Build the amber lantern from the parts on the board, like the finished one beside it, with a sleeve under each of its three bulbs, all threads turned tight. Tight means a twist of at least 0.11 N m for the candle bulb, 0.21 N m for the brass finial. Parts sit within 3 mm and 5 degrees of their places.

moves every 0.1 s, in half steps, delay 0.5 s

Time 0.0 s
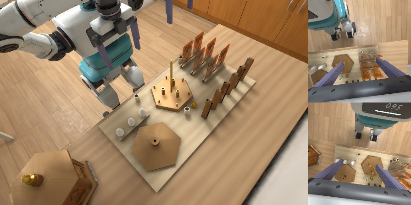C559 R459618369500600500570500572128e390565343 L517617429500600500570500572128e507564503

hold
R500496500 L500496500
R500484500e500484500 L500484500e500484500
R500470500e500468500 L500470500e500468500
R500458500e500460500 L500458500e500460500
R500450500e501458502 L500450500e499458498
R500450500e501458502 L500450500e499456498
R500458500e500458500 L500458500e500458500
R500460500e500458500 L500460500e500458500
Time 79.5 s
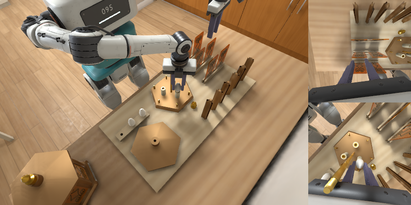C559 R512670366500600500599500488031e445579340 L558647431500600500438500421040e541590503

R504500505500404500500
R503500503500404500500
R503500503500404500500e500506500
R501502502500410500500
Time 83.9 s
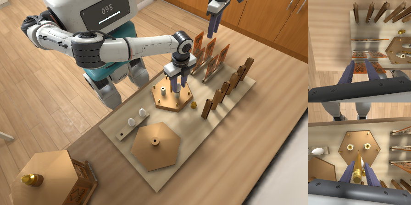C559 R513670366500600500584500554040e446582339 L558647431500600500438500421040e541590503

R500500500500508500500
R499500498500540500500
R497500500500574500496
R496500501500588500500
R496500501500588500500
R497500500500556500500
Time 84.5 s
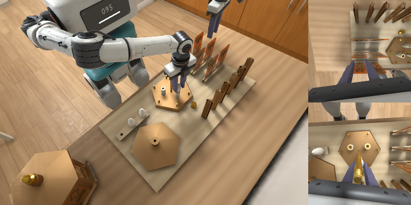C559 R513670366500600500584500554031e446582339 L558647431500600500438500421040e541590503

R499500498
hold
hold
R500500497500502500510
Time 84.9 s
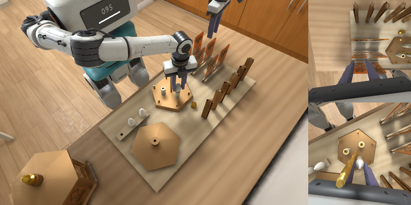C559 R512670366500600500599500512032e446580339 L558647431500600500438500421040e541590503

R500500497500502500509
hold
hold
hold
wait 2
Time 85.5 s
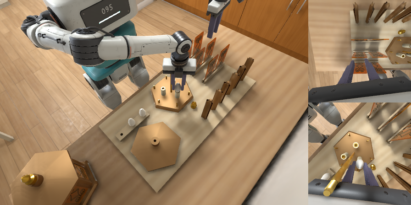C559 R512670366500600500599500488031e445579339 L558647431500600500438500421040e541590503

hold
R498480501500500500504
R498458501
R500438500
R493428495500496500500e487458501
R472442480500482500500
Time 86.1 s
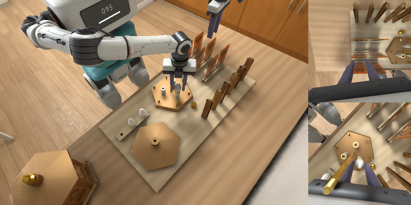C559 R512670366500600500599500487040e445579339 L558647431500600500438500421040e541590503

R446466465500468500500
R425486451501456502500
R416500443500448503500
R412508442498446501500
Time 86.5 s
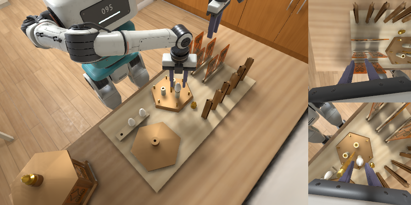C559 R512662366500600500599500487044e444575339 L558647431500600500438500421040e541590503

R410514443500446500500e414502445
R410520443501448502500e415506452
R413526443500448503500
R413532443500448503500
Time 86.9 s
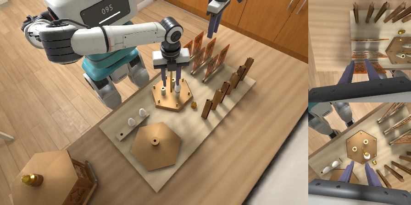C559 R501653359501600500599499510044e433568330 L558647431500600500438500421040e541590503

R414534445500448503500
R421540449498452501500
R433544457498460501500
R458538473498474501500e462516493
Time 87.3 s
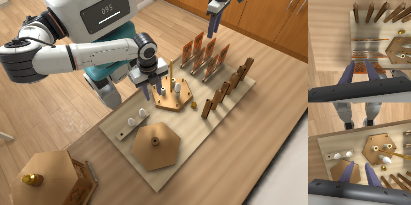C559 R481656346501600500587499549044e414569317 L558647431500600500438500421040e541590503

R480530486500486500500e489506499
R493516495e497502500
R499504498e503504500
hold
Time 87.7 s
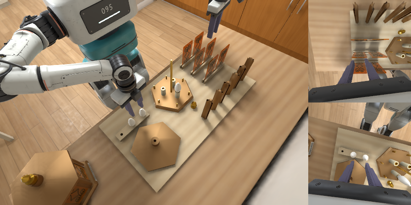C559 R463663333500600500561500579044e394575309 L558647431500600500438500421040e541590503

hold
hold
R498514501
R498530501
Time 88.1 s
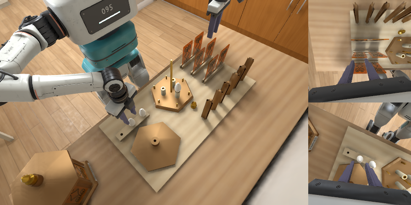C559 R457670329501600500550499587044e389578308 L558647431500600500438500421040e541590503

R498548501
R500558503
R500546503
R500528500
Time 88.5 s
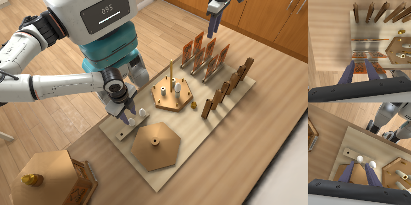C559 R457670329500600500550500586044e389578308 L558647431500600500438500421040e541590503

R502512499
R500504500
hold
hold
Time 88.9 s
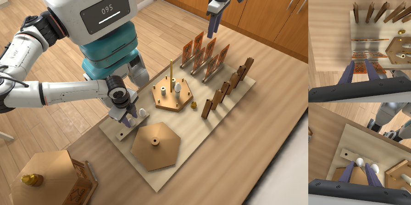C559 R456681330500600500550500586044e391583307 L558647431500600500438500421040e541590503

R500500500498500501483
hold
R500500500500500500500
hold
R500500500
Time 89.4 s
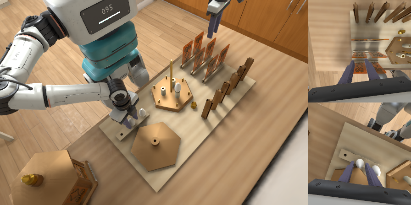C559 R456684330500600500550500586044e392585307 L558647431500600500438500421040e541590503

hold
R500496500
R500480500
R501460502500502500500
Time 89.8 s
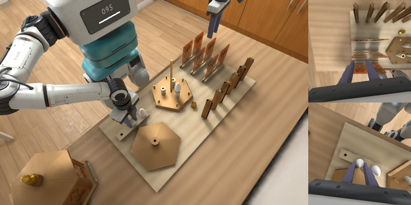C559 R456684330500600500551500586031e392585307 L558647431500600500438500421040e541590503

R505436514501512502500
R510420533501524502500e508454509
R522426558500540500500e527450513
R532440576500556500500e550456518
R541454584501568502500e569462525
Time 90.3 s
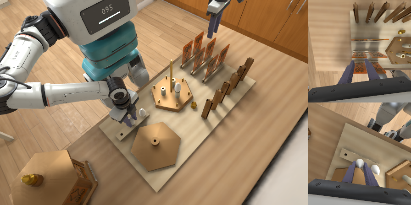C559 R457681330500600500551500586031e391584307 L558647431500600500438500421040e541590503

R552464584501574502500
R564474582500576500500
R574480576500578497500
R582490567500580497500
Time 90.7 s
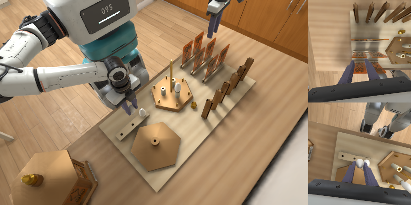C559 R460665339500600500570500571031e393575309 L558647431500600500438500421040e541590503

R585502558502578499500e586490555
R579516545502566499500
R569524530500552497500
R540528515500530497500
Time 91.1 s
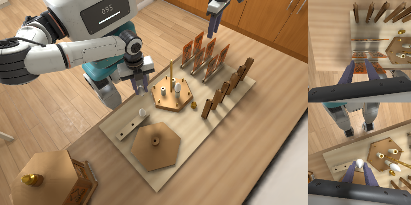C559 R472657358499600499597501523031e411567317 L558647431500600500438500421040e541590503

R514526504500512497500
R504516499
hold
hold
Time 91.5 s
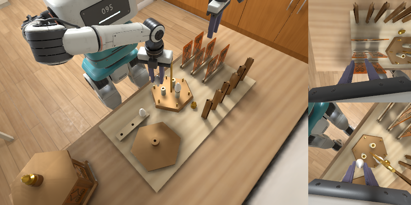C559 R490659370499600500595501469031e430566329 L558647431500600500438500421040e541590503

R499500498
hold
hold
hold
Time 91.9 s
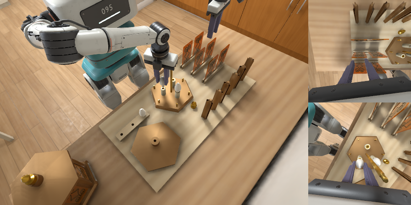C559 R494663371500600500592500460031e435569332 L558647431500600500438500421040e541590503

R500502500
R500506500
R498510501
R498512501
R501512502
R501510502
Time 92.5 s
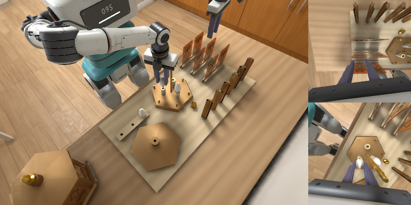C559 R494663371500600500592500460031e435569332 L558647431500600500438500421040e541590503

R500510500
R500510500
R500508500
hold
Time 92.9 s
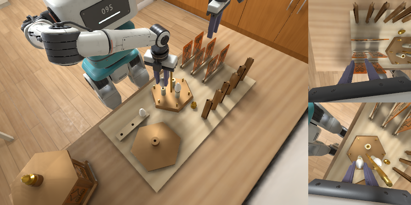C559 R493665371500600500592500460031e436570332 L558647431500600500438500421040e541590503

hold
R498502501500540500500
R497502503500580500500
R497502503500594500500e503476516
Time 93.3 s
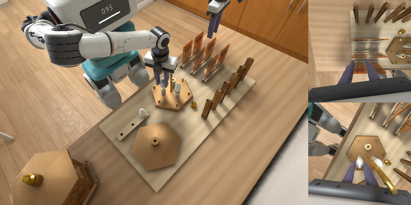C559 R493668371500600500592500460031e436571332 L558647431500600500438500421040e541590503

R498502504500594500500
R498502504500594500500
R498502504500594500500
R501502504500594500500
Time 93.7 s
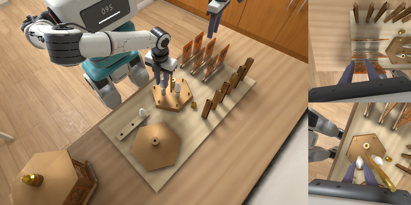C559 R493668371500600500581500442031e436571332 L558647431500600500438500421040e541590503

R501502504500594500500
R501502504500594500500e507474526
R503502503500588500500
R501502502500554500500
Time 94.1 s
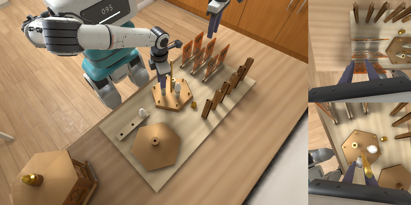C559 R493668372500600500522500403031e437566335 L558647431500600500438500421040e541590503

R500502500500518500500
hold
hold
R500502500500498500510
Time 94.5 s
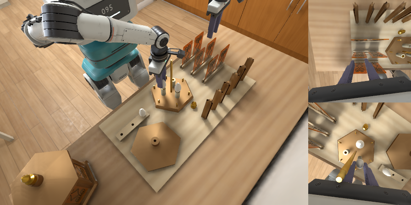C559 R493668373500600500453500412031e438561340 L558647431500600500438500421040e541590503

hold
R500502500500490500500
R499502498500474500500
R500500497500438500500
R499498496500404500500
R499500496500390500500
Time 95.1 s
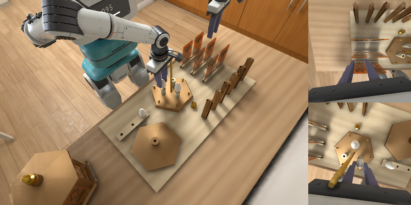C559 R493668373500600500439500421031e439559342 L558647431500600500438500421040e541590503

R499500496500388500500
R502500496500388500500e497524481
R503500495500388500500
R503500495500388500500
